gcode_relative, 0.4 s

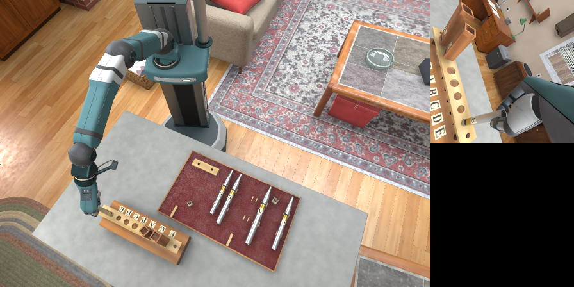R 801 -122 249, 3 -22 -98, 99 12 0, 4, tips 15 34 125, 15 61 125, 7 44 65. Base. Camera 975 362 1154, -44 -8 -89, -8 100 -5

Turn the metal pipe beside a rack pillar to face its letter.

G91 G1 X-0.4 Y1.7 Z-0.9 A-10.1 B-1.5 C11.6 S0.0
M100 (middle) 0.0 0.0 -1.7
